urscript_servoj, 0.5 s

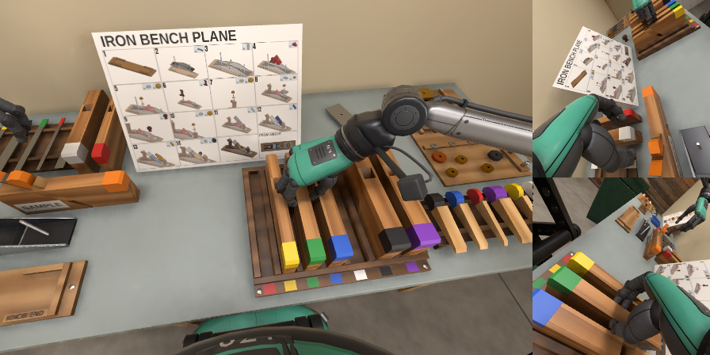R joints 62 71 -69 131 94 -56 -39, 342 -119 879, 4 0 -100, 0 100 0, 23, tips 15 27 124, 24 65 126, 6 64 125, -10 43 57, -22 41 52. L joints 41 71 -18 87 106 -89 -63, 471 400 968, 1 0 -100, -33 94 -1, 48, tips 16 -15 124, 23 -78 125, 6 -79 125, -10 -40 66, -21 -39 59. Torso joints 237. Base. Camera 132 -11 1276, 55 -9 -83, -14 -99 2
servoj([1.0877, 1.2378, -1.1968, 2.2888, 1.6400, -0.9760, -0.6808]) # right
rq_move(193) # right
set_thumb([0.015, 0.027, 0.124]) # right
set_index([0.024, 0.065, 0.126]) # right
set_middle([0.006, 0.064, 0.125]) # right
set_ring([-0.010, 0.043, 0.057]) # right
set_little([-0.022, 0.041, 0.052]) # right
servoj([0.7149, 1.2373, -0.3112, 1.5253, 1.8578, -1.5485, -1.0984]) # left
rq_move(127) # left
set_thumb([0.016, -0.015, 0.124]) # left
set_index([0.023, -0.078, 0.125]) # left
set_middle([0.006, -0.079, 0.125]) # left
set_ring([-0.010, -0.040, 0.066]) # left
set_little([-0.021, -0.039, 0.059]) # left
set_torso([0.237])
set_base([0.000, 0.000, 0.0000])

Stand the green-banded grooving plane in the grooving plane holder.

servoj([1.1411, 1.2505, -1.1403, 2.3105, 1.7062, -1.0461, -0.6482]) # right
rq_move(178) # right
set_thumb([0.015, 0.024, 0.125]) # right
set_index([0.024, 0.069, 0.125]) # right
set_middle([0.006, 0.069, 0.125]) # right
set_ring([-0.010, 0.041, 0.058]) # right
set_little([-0.021, 0.039, 0.053]) # right
servoj([0.9904, 0.9200, -0.4782, 1.2918, 1.6276, -1.5998, -1.2923]) # left
rq_move(163) # left
set_thumb([0.016, -0.025, 0.124]) # left
set_index([0.023, -0.072, 0.125]) # left
set_middle([0.006, -0.073, 0.125]) # left
set_ring([-0.010, -0.040, 0.065]) # left
set_little([-0.020, -0.039, 0.059]) # left
set_base([0.000, 0.000, -0.0001])
